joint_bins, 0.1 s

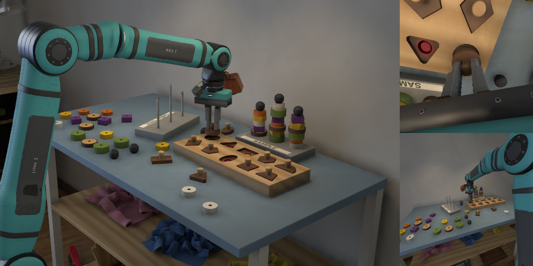R joints -21 10 95 0 75 -27, 702 251 897, 0 0 -100, -74 67 0, 17. Camera 119 -1398 1512, 29 89 -34, 95 -31 1

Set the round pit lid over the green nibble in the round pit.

128 128 129 128 127 128 24
